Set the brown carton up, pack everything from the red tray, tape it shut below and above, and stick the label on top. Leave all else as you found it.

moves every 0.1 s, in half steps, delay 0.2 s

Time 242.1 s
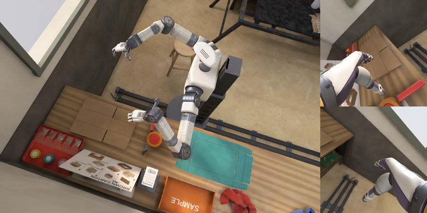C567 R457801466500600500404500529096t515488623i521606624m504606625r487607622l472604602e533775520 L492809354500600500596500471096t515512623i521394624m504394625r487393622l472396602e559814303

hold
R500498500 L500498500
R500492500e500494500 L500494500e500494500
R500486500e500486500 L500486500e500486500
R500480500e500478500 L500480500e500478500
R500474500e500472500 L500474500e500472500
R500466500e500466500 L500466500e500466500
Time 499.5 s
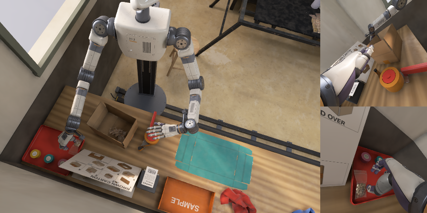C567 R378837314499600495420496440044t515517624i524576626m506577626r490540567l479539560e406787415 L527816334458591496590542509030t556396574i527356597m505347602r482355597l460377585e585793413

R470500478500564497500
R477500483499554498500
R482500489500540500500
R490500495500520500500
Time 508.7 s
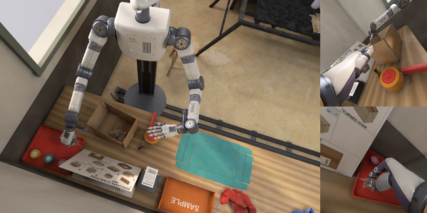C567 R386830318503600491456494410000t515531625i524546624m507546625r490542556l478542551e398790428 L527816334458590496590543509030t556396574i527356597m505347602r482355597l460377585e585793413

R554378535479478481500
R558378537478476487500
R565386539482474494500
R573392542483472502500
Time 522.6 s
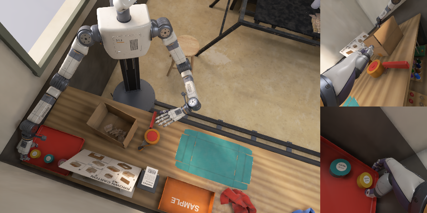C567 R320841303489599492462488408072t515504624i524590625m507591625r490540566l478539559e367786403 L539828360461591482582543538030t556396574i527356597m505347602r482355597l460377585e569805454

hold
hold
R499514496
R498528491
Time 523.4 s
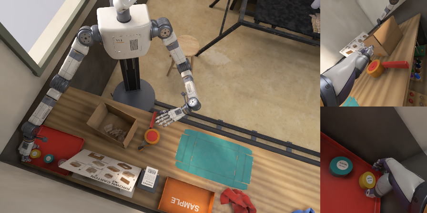C567 R319849301488599491462488408072t515504624i524590625m507591625r490540566l478539559e370783398 L539828360461591482582542538030t556396574i527356597m505347602r482355597l460377585e568805454

R500512500
hold
hold
Rt501507500i500494500m500494500 L499500498
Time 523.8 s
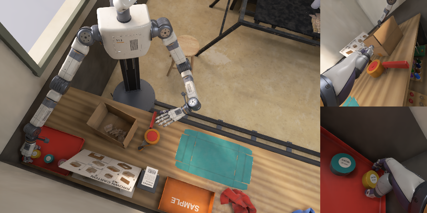C567 R319851301488599491462487408071t514504624i524590625m507591625r490540566l478539559e371780395 L539828360461590482582543538030t556396574i527356597m505347602r482355597l460377585e568805454

Rt501512500i500488500m500488500
Rm500488500
Rt500504500i500499500m500499500
Rt500508500i499498500m499499499r500500498l501500499
Rt501514499i499495500m499497499r500500497l501500497
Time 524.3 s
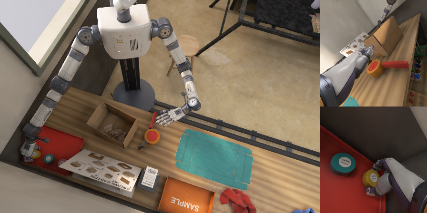C567 R319852301488599492462488408054t515511624i524580625m507580626r490540566l478539559e371780395 L539828360461590482582543538030t556396574i527356597m505347602r482355597l460377585e568805454

Rt501515499m500494499
Rt501515498i499491499m500493499r500500497
Rm500493499r500500497l501500498
Rm500493499l501500498
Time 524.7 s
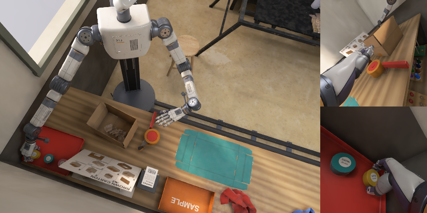C567 R319852301488599492462488408052t515514624i524581626m506581625r490540563l479539556e371780395 L539828360461590482582543538030t556396574i527356597m505347602r482355597l460377585e568805454

Rt501515498r500500497l500500498
R500500500l500500498
R500490500
R502474499r500501497l500501498
R507448499504502499500
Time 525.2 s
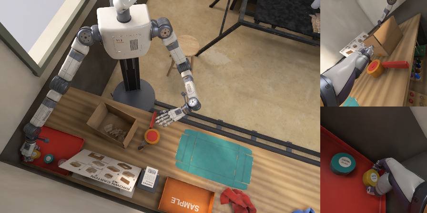C567 R319851301488599492462488408052t515513624i523580625m506580625r490540559l479540554e370781396 L539828360461591482582543538030t556396574i527356597m505347602r482355597l460377585e568805454

R523430502512506495500
R554428501526512491500i500492499r500501499l500501499
R585428501539520490500
R598418497536526498500
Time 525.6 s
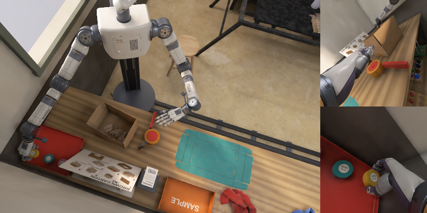C567 R325838302491600502458498409052t515513624i524580625m506580625r490541557l478541552e370784399 L539828360461591482582542538030t556396574i527356597m505347602r482355597l460377585e568805454

R598408497526526506500r500501499l500501499
R598402500513522512500
R599402499502518517500
R606408501493510519500
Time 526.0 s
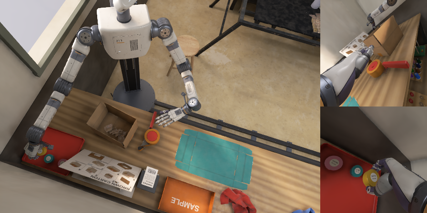C567 R346819302490597521442512419052t515513624i524580625m506580625r490542556l478542551e377783393 L539828360461591482582542538030t556396574i527356597m505347602r482355597l460377585e569805454

R613416503489502520500
R620428507483494517500
R625438514479488515500
R626452526478480511500
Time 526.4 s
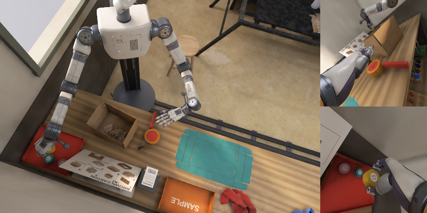C567 R369801303477597512439496421052t515513624i524580625m506580625r490542556l478542551e384787392 L539828360461591482582542538030t556396574i527356597m505347602r482355597l460377585e568805454

R631462535480472507500
R627476546481468503500e516536531
R624486555486466499500e513536536
R618496567489462494500e512538542
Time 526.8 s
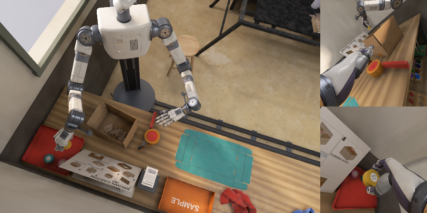C567 R396792310471595492455479413052t515513624i524580625m506580625r490542556l478542551e389795398 L539828360461591482582543538030t556396574i527356597m505347602r482355597l460377585e568805454

R611500576494460490500e511538546
R603504586498460489500e509536547
R598506595501460486500e509534550
R587508601507462483500e509532550
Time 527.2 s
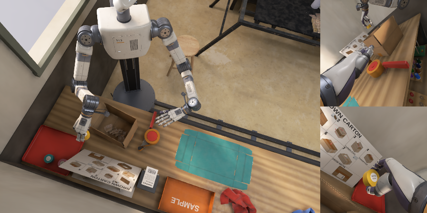C567 R420792326481596479479475406052t515513624i524580625m506580625r490542556l478542551e391803408 L539828360461590482582543538030t556396574i527356597m505347602r482355597l460377585e568805454

R576508603508462482500e506528550
R560506588508468485500e505522543
R539504564509478489500
R520502533506488495500
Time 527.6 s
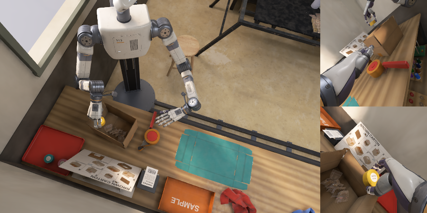C567 R436793348497598480501480402052t515513624i524580625m506580625r490542556l478542551e392809418 L539828360461590482582543538030t556396574i527356597m505347602r482355597l460377585e568805454

hold
R502502499
hold
hold
